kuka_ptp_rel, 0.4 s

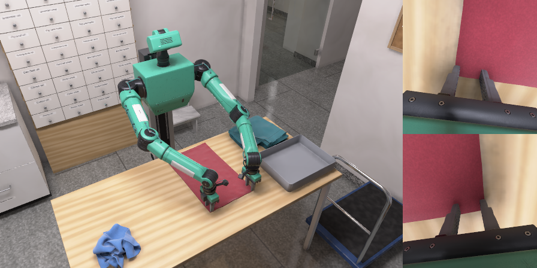R joints 81 10 -103 43 -86 72 -59, 777 -127 18, 1 0 -100, 100 2 1, 35. L joints 66 10 -61 43 -124 89 -60, 774 144 16, -1 1 -100, -100 -3 1, 36. Torso joints 646. Base. Camera 1702 -720 1369, -68 40 -62, 52 86 -1

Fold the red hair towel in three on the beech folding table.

R: PTP_REL {A1 -0.24, A2 -0.32, A3 0.04, A4 -0.81, A5 0.06, A6 -0.05, A7 -0.47}
L: PTP_REL {A1 0.02, A2 -0.17, A3 -0.05, A4 -0.50, A5 0.02, A6 -0.22, A7 -0.23}
